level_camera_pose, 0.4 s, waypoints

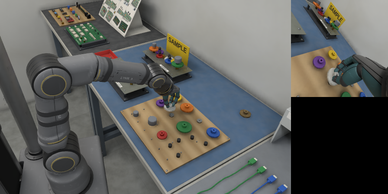R 102 617 703, 0 100 0, 74 0 67, 8, tips 13 29 104, 20 50 106, 6 50 106. Base. Camera 669, 1 64 77, 100 -1 0
R526654426500600500574500567008t500500500i500500500m500500500 B500500500

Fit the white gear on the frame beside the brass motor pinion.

R503640454501600499569500572000t501508498i499496499m500495498
